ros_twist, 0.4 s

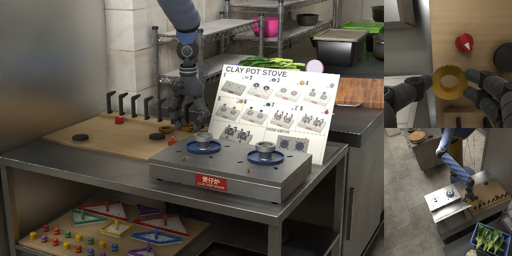R 658 -817 856, 0 0 -100, 57 82 0, 46, tips 0 -35 176, 15 34 178, -15 34 178. Base. Camera -1322 -910 1450, 96 4 -29, 4 -100 -2

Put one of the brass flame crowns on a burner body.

twist: {linear: {x: -0.211, y: -0.144, z: 0.084}, angular: {x: 0.00, y: 0.00, z: 0.07}}
gripper: {position: 0.032}
thumb: {thumb_x: 0.000, thumb_y: 0.000, thumb_z: 0.000}
index: {index_x: 0.000, index_y: 0.000, index_z: 0.000}
middle: {middle_x: 0.000, middle_y: 0.000, middle_z: 0.000}
cmd_vel: {linear: {x: 0.000, y: 0.000}, angular: {z: 0.002}}
